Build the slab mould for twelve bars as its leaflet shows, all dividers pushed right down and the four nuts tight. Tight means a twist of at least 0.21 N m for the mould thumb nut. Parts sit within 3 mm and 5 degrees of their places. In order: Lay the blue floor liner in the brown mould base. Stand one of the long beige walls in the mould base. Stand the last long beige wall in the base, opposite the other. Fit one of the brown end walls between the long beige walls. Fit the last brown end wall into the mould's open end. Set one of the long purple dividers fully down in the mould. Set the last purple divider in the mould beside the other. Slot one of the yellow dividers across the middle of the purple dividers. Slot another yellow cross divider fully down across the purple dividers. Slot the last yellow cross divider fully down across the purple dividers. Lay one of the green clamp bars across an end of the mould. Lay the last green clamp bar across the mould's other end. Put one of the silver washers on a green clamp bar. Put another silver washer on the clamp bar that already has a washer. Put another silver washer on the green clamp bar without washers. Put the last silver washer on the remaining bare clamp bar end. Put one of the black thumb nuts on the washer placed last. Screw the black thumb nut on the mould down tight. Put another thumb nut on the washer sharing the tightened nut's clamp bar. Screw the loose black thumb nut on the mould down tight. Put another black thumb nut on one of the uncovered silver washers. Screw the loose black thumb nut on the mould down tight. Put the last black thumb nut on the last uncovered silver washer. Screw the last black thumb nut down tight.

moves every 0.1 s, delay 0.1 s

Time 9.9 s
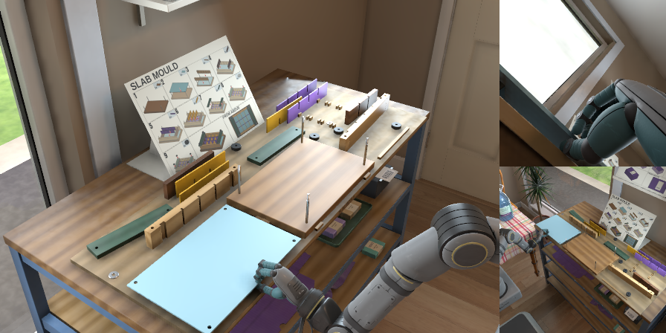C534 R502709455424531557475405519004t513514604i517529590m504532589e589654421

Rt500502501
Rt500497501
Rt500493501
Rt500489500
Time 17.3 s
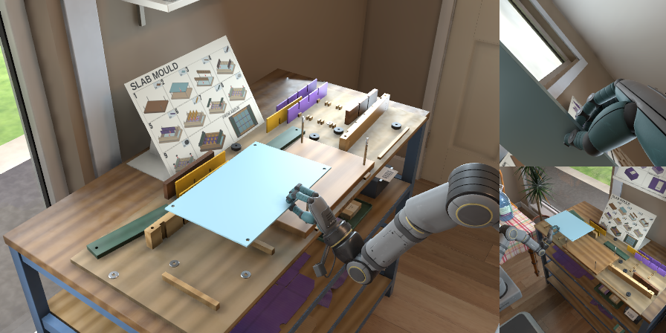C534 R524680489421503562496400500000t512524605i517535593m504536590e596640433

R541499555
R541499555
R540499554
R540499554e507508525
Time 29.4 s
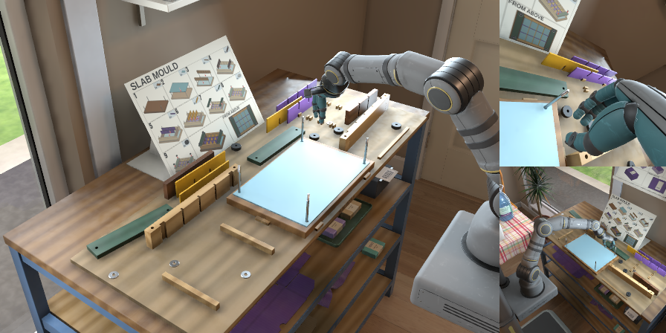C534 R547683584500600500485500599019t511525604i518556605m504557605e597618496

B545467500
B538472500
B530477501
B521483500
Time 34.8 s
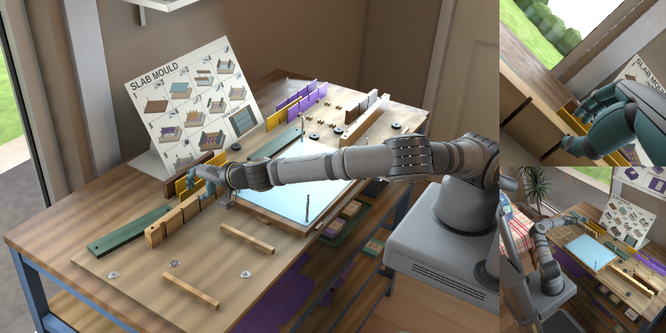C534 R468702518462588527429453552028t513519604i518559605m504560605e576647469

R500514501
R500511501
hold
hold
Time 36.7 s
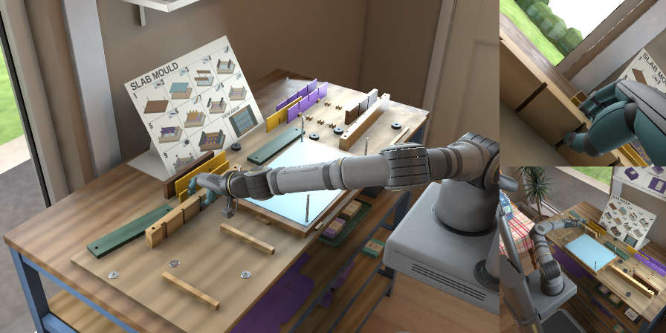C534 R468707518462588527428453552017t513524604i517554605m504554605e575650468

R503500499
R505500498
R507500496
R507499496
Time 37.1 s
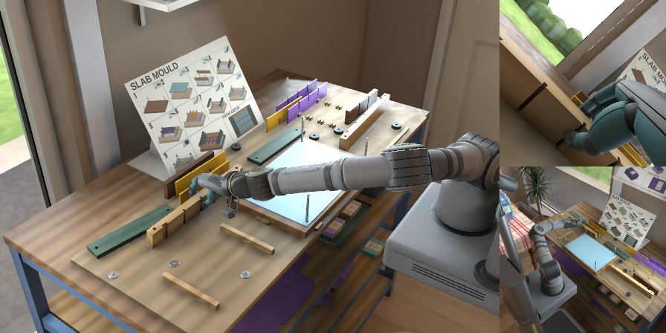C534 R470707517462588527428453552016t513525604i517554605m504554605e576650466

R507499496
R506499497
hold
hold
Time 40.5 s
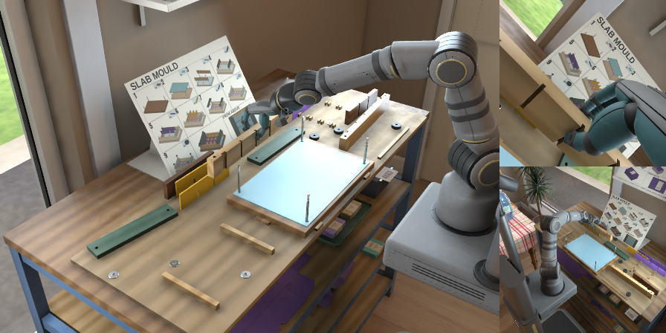C534 R505678550484598511420480557016t513525604i517553605m504554605e601609501

R532496534495500493500
R522501523496499495500
R513503514
R506504507499500498500
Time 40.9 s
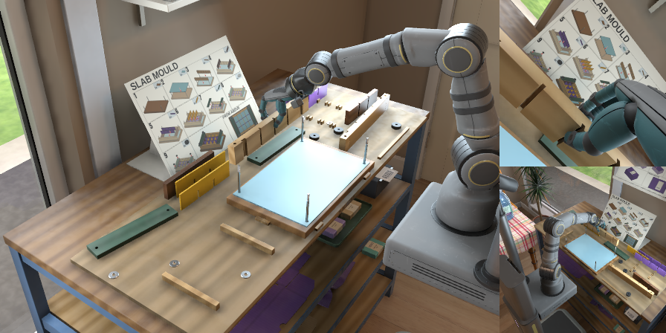C534 R516677560491599505419490557016t513525604i517553605m504554605e607607508

R502502503
hold
hold
R501501500503500505500
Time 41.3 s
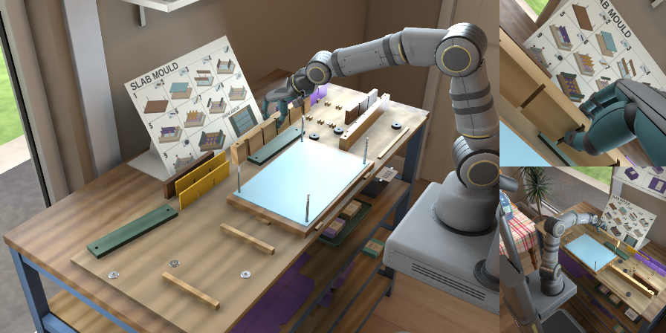C534 R516677561492600505419491558016t513525604i517553605m504554605e607607508

R502502499505499508500
R502504498504499508500
R501504499
R500505500
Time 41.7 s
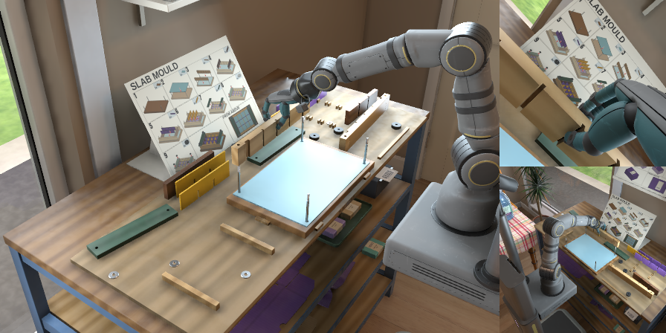C534 R517678561485598510419482556016t513525604i517553605m504554605e609607508

R500506501
R500505501
R501504500
R501503500
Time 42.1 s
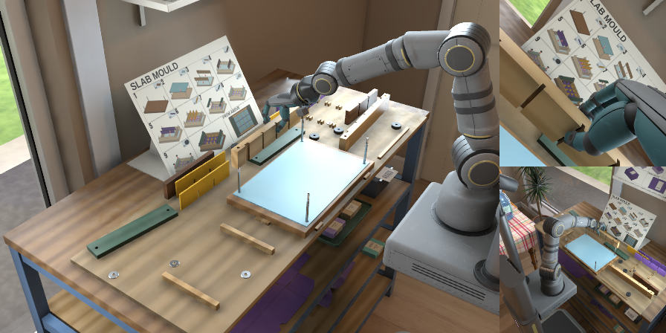C534 R516681561485598509419482556016t513525604i517553605m504554605e608607508

R501503500
R500503501
R500503501
R500502501
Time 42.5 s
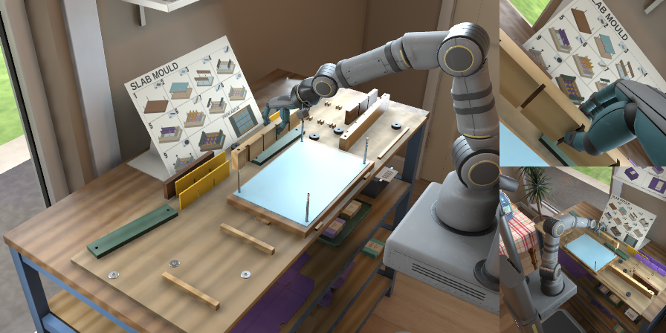C534 R517682560485598509419482556016t513525604i517553605m504554605e608607508

hold
hold
hold
R500504501
R501509501500500501500
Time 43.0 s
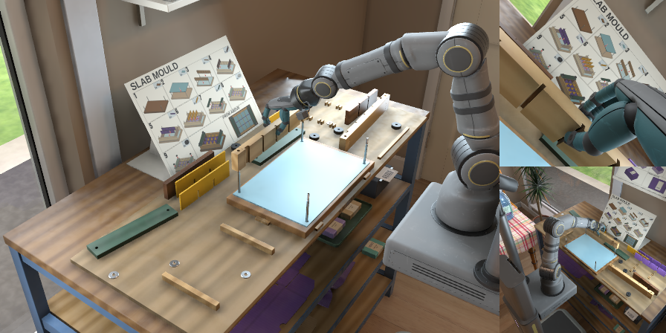C534 R517682561485598510419482556016t513525604i517553605m504554605e607607508

R501516501
R501521501
R500525501
R500527501
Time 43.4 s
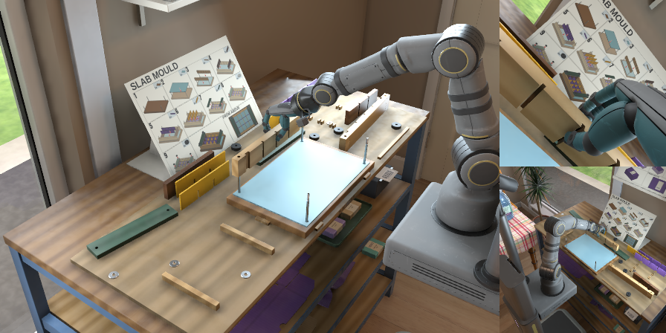C534 R517688561484598510420481556016t513525604i517553605m504554605e606608508

R500527501
R500525501
R500521501
R500516500
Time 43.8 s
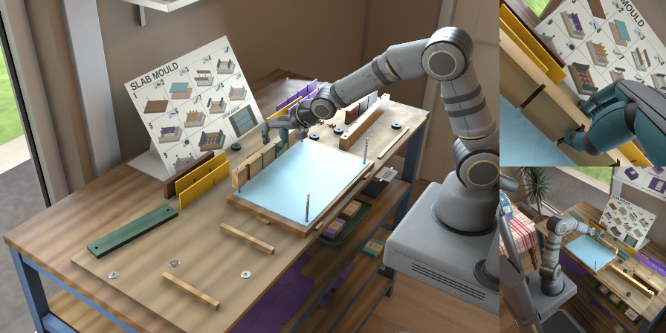C534 R516698561484598510419481556016t513525604i517553605m504553605e600610510

R500511500
R500507500
R500504501
hold
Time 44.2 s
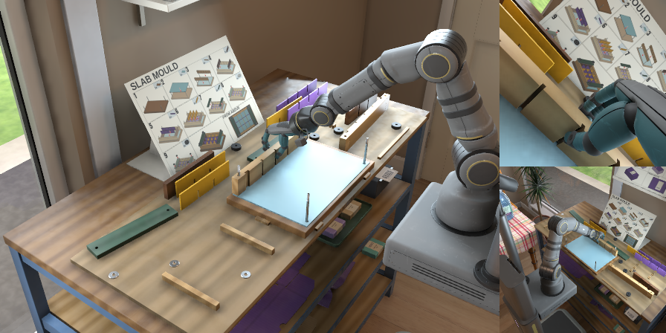C534 R516701561484598510420481556016t513525604i517553605m504554605e598611510

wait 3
R500500501t501508498i500495499m500498499
Rt500503500i500498500m500499500
Rt500499500i500501500m500501500
Rt500499500i500501500
Rt500498500i500502500m500502500
Rt500498500i500503500m500503500
Rt500495500i500506500m500506500
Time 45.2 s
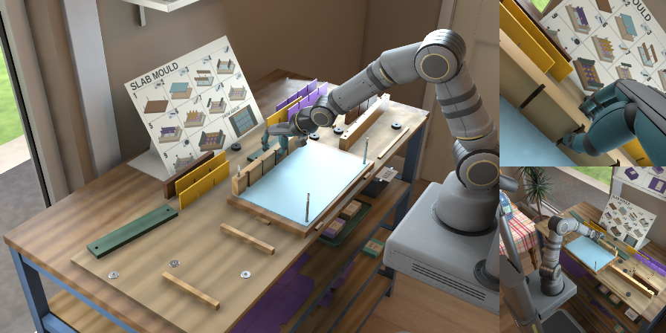C534 R516701561484598510420481556021t513522605i517556606m504556605e598612511

Rt500494500i500506500m500506500
hold
Rt500498500
hold
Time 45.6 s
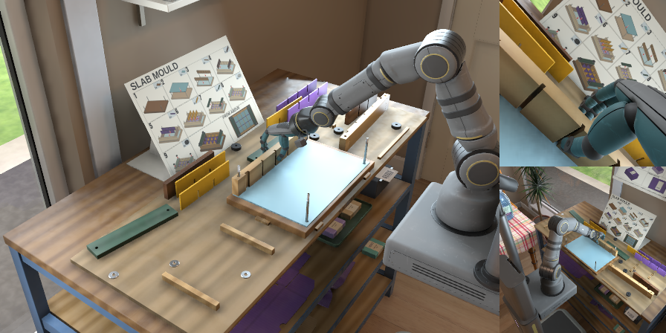C534 R516701561484598510420481556032t513517605i517561606m504562605e598612511

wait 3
R501499500
R501495500
R500488500
R500476501
R501466502
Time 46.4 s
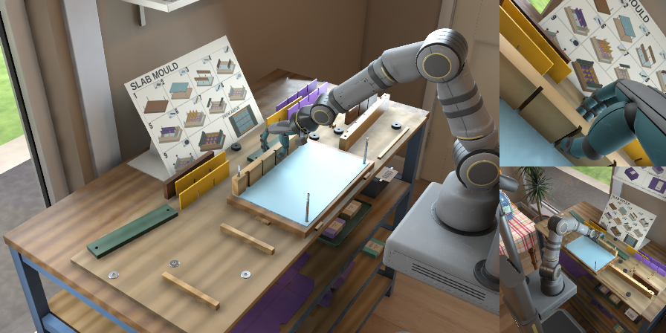C534 R516698561484598510420481556032t513517605i517561606m504562605e600611510

R504458504
R509457508499500499500
R519466516
R529479524498499498500
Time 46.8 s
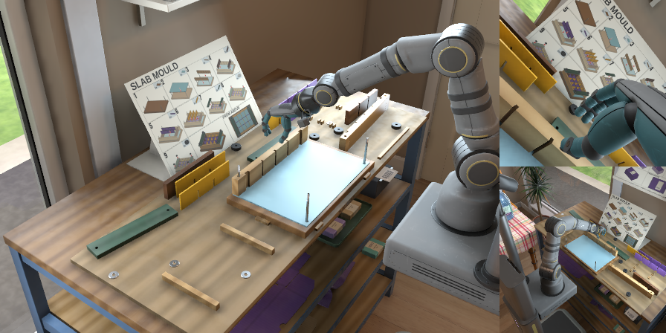C534 R519685563484598509419482556032t513517605i517561606m504562605e608607510

R540494533498499497500
R548504540498499497500
R553510544498499497500
R555513545498499496500
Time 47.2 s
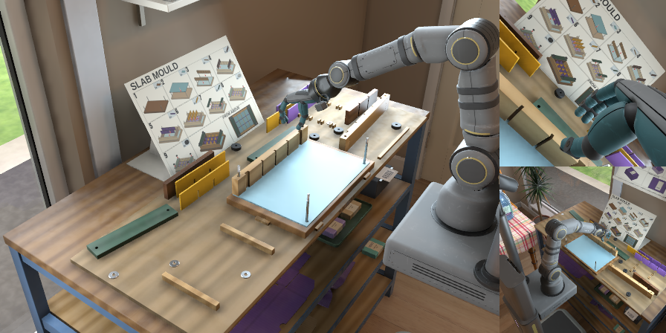C534 R534685574487599507418486556032t513517605i517561606m504562605e615606514

R556514546498499496500
R556514546498499496500
R556514546498499497500
R556514546499499496500
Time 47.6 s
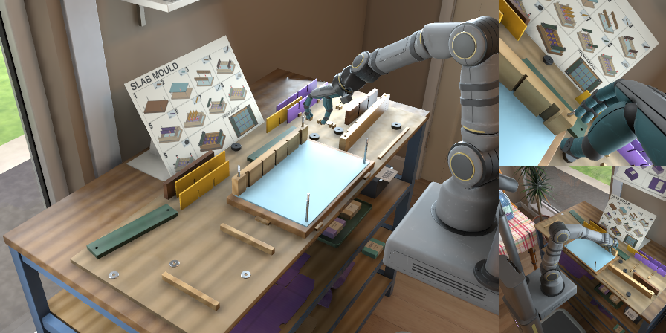C534 R552689589491600504417491555032t513517605i517561606m504562605e618607519

R556514546499499496500
R556515545498499496500
R556515545498500496500
R555514544498500497500
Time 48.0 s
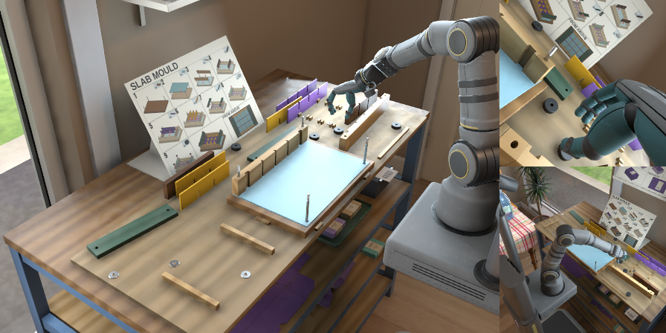C534 R571694604495600502416495555032t513517605i517561606m504562605e620610528

R551513541499500497500
R545511536499499497500
R534509528
R523506519499500498500
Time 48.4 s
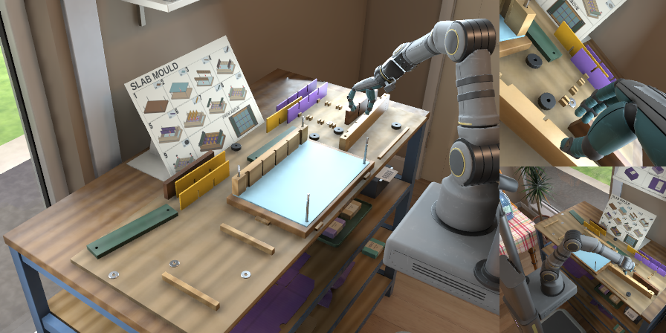C534 R587698617499600500416499554032t513517605i517561606m504562605e622614537

R513503511
hold
hold
hold
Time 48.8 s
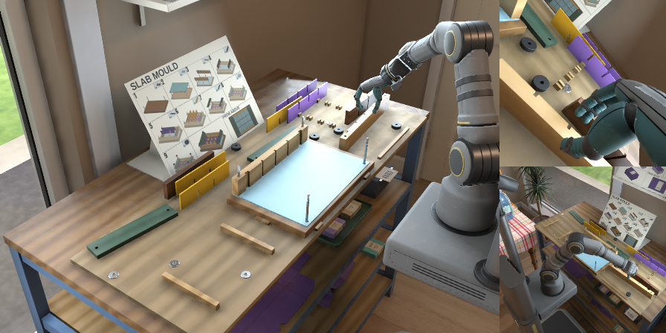C534 R591699619500600500416500554032t513517605i517561606m504562605e623616539

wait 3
R499500499
hold
hold
R499500500
hold
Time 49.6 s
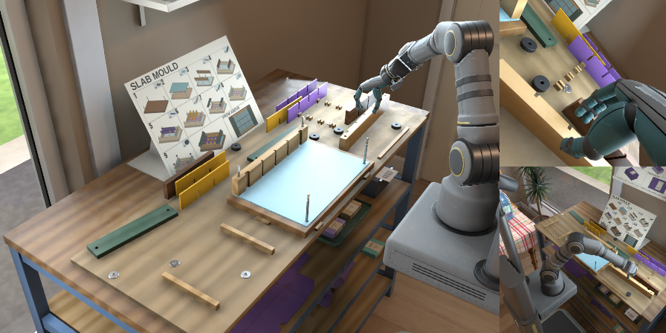C534 R590699619500600500416500554032t513517605i517561606m504562605e623615539

hold
R499502500
R499504500
R499508500
R500512501e496504505
R500515500
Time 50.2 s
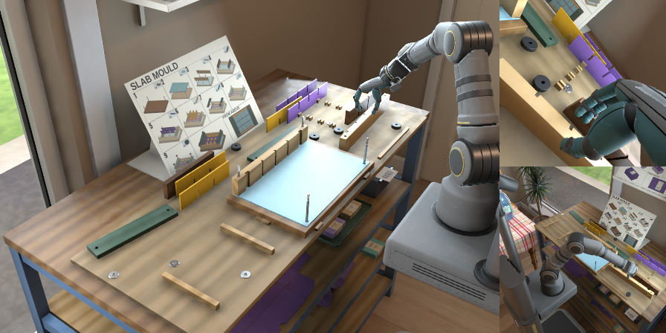C534 R590701619500600500416500554032t513517605i517561606m504562605e622616540

R500516500
R500514500
R500511501
R500507501
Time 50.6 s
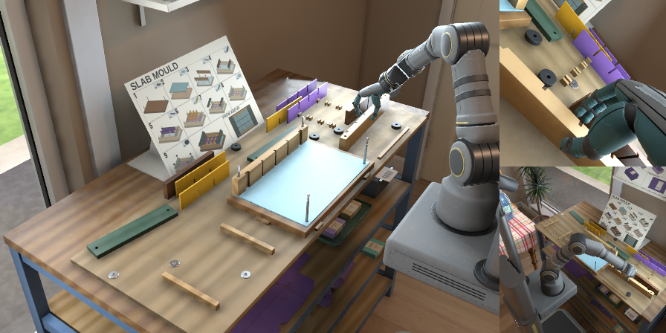C534 R590705619500600500416500554032t513517605i517561606m504562605e622617542

hold
hold
hold
Rt500504500i500496500m500497500
Rt500506500i500494500m500495500
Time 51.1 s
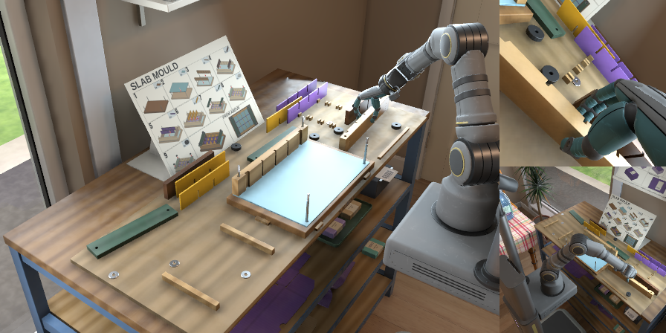C534 R590707619500600500416500554032t513517605i517561606m504562605e622618543

Rt500506500i500493500m500495500
Rt500506500i500493500m500495500
Rt500505500i500493500m500495500
Rt500500499i500493500m500495500
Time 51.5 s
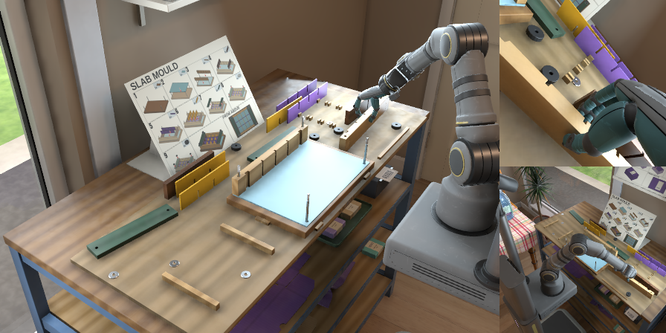C534 R590707619500600500416500554019t513523605i517554606m504556605e622618543

Rt500499499i500498499m500495499
Rt500503499i500495498m500499499
Rt500510498i500494498
Rt501515497i500492498m500499500
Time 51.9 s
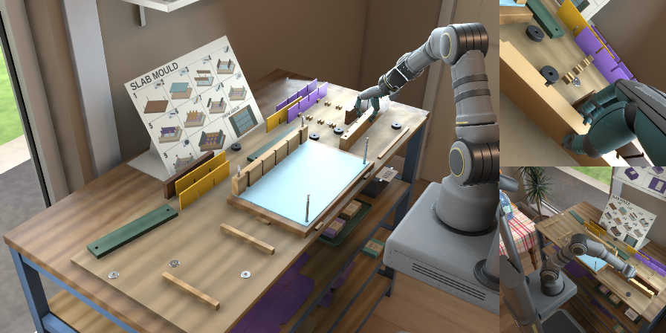C534 R590707619500600500416500554017t513522605i517551606m504552605e622618543

Rt501516496i500490497m500497499
Ri500489496
Ri499488496m500496498
hold
hold
Rt502514496i500493498
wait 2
Rt501514496
hold
Ri500494498
hold
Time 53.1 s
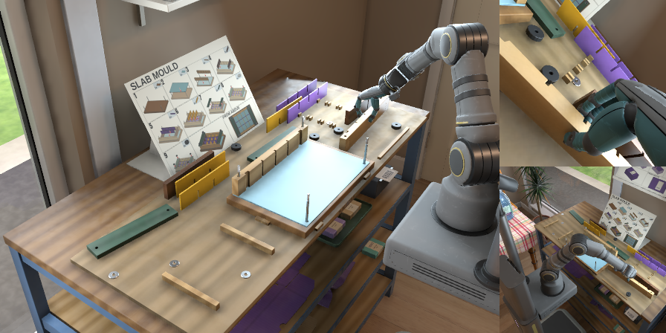C534 R590707619500600500416500554015t513525605i518552606m504553605e622618543

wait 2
R499498500
R499495500
R499487500
R500477500
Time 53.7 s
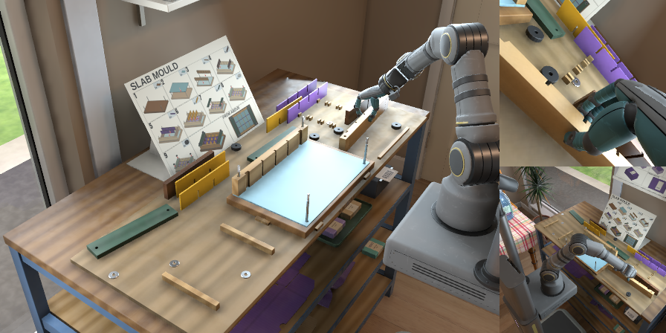C534 R590706619500600500416500554015t513525605i518553606m504553605e622617542

R500464500
R500455500
R500455500
R500463500
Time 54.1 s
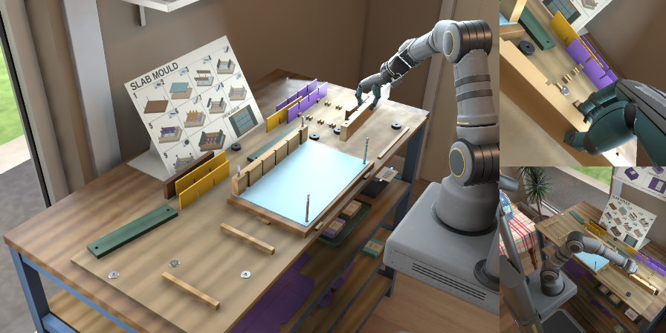C534 R590693619500600500416500554015t513525605i519553606m504553605e621614537

R500477500
hold
hold
hold
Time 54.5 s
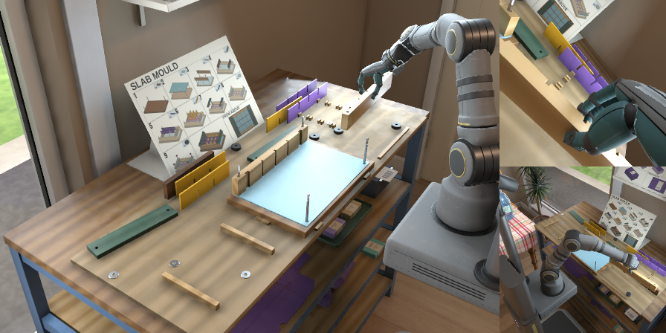C534 R590687619500600500416500554015t513525604i519553606m504553605e622613535

hold
B501502500
B502510500
B503522500
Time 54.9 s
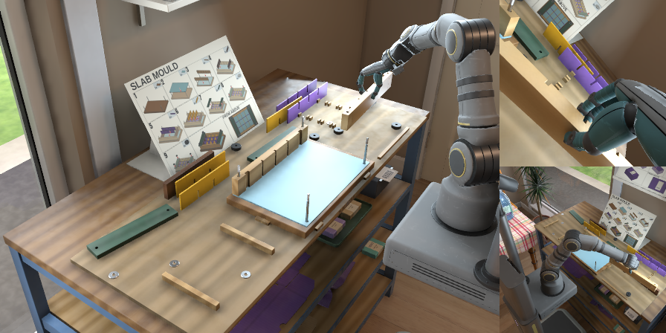C534 R589687619499600500416500554015t513525605i519553606m504553605e620613534

B505534501
B507544501
B509553501
R499499500500500499500 B510560500
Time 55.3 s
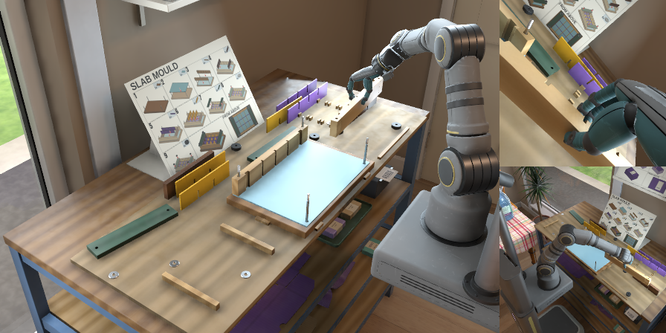C534 R579687609500600500416500554015t513525604i519553606m504553605e612613526

B511565501
B511569501
B511570501
B511568501
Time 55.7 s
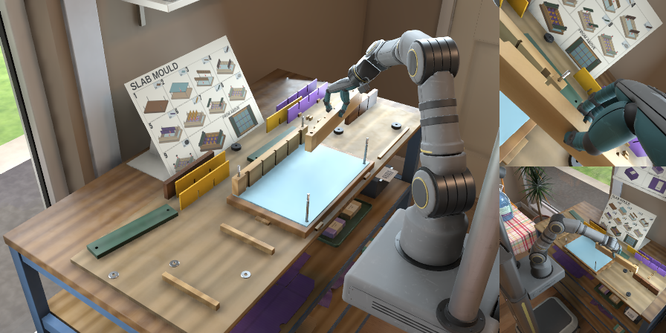C534 R557687587500600500416500554015t513525604i519553606m504553605e588613503

B511564501
B510559501
B508551500
B507542500
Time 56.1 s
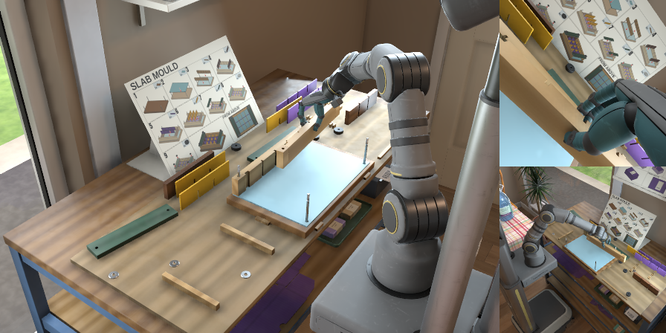C534 R538687569501600500416501554015t513525604i519553606m504553605e571613485

R501499501 B505531500
B503520501
hold
hold
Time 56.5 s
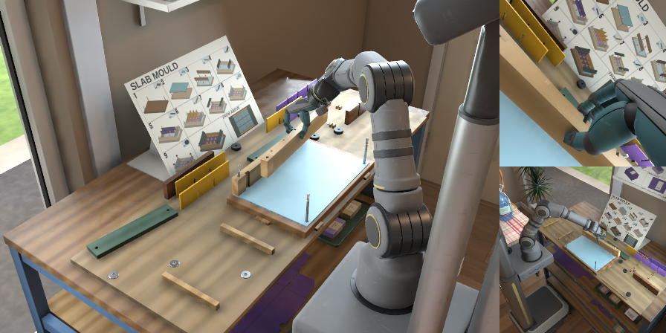C534 R532687562501600500416500554015t513525604i519553606m504553605e564613478

hold
hold
hold
hold
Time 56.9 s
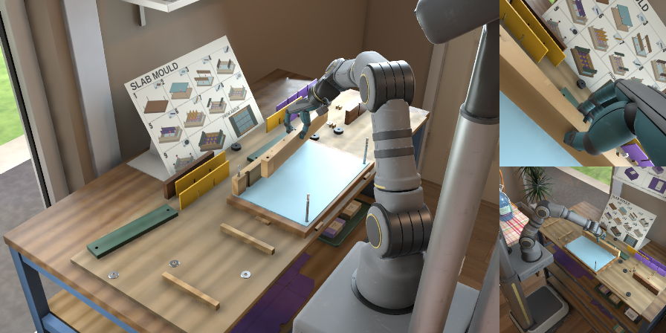C534 R532687563500600500416500554015t513525604i519553606m504553605e564613479

R500499500
R501496498
R503492496
R510488488500501500500
R517486479
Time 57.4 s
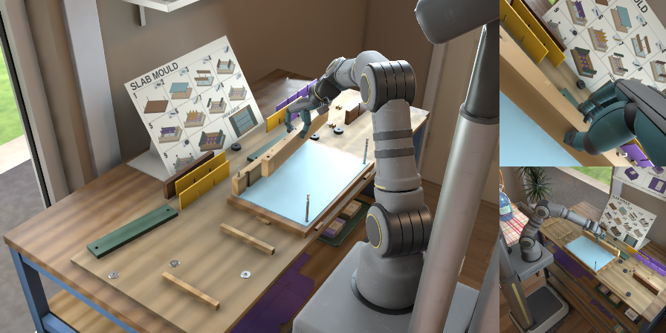C534 R533685561500600500416500554015t513525604i519553606m504553605e565612477

R526485468500502500500
R533485459500502500500
R538487453500502500500
R540488450500502500500
